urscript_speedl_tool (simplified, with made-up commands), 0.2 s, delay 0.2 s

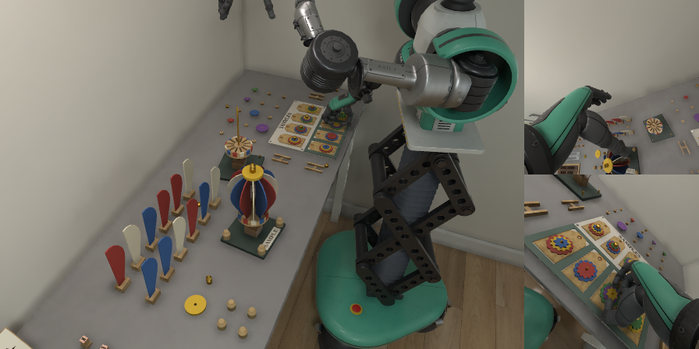R 283 961 1323, 1 100 -5, -99 2 13, 17, tips 17 24 106, 17 69 107, 7 44 74, -10 40 65, -21 39 59. L -32 433 1072, 0 100 0, 99 0 -11, 96, tips 15 12 123, 21 -106 124, 4 -106 125, -13 -107 122, -28 -104 102. Base. Camera 975, 0 68 74, 100 0 0

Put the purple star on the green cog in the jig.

right: speedl(in_tool([0.002, 0.009, -0.046, 0.01, 0.00, 0.03]), a=5)
right: rq_move(209)
right: set_thumb([0.000, 0.000, 0.000])
right: set_index([0.000, 0.000, 0.000])
right: set_middle([0.000, 0.000, 0.000])
right: set_ring([0.000, 0.000, 0.000])
right: set_little([0.000, 0.000, 0.000])
left: speedl(in_tool([0.000, 0.000, 0.000, 0.00, 0.00, 0.00]), a=5)
left: rq_move(0)
left: set_thumb([0.000, 0.000, 0.000])
left: set_index([0.000, 0.000, 0.000])
left: set_middle([0.000, 0.000, 0.000])
left: set_ring([0.000, 0.000, 0.000])
left: set_little([0.000, 0.000, 0.000])
set_base([0.000, 0.000, 0.00])
